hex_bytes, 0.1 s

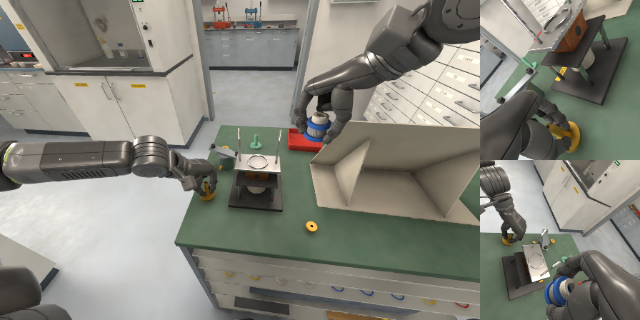R 142 190 296, 0 100 0, -58 0 81, 34, tips 14 21 124, 24 70 126, 6 71 125, -10 43 56, -22 42 51. L -112 434 355, 1 100 0, -67 0 -74, 7, tips 16 -33 124, 24 -55 125, 6 -55 126, -10 -40 63, -21 -39 57. Base. Head 18 37. Camera 463, -2 66 75, 100 2 0

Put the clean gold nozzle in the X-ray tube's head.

800800800800800800CC48008008008008008008008008008008008008008008008348087558117F281CFFF800800800800800800800800800800800800800800800800800800800800
